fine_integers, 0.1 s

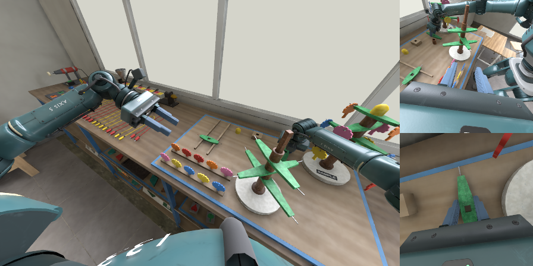R 666 -316 27, 38 -14 -92, -35 -94 0, 33. L 403 168 291, -7 -87 -48, -100 9 -1, 42. Base. Camera 112 18 527, 75 16 -64, 21 -98 0
66552,-31558,2705,29613,-5358,6178,3310,40258,16781,29121,14872,-16278,8855,4213,0,0,0

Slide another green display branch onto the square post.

66509,-31366,4405,29652,-5232,6186,115,40278,16753,29147,14873,-16277,8853,4213,-1,-7,-2
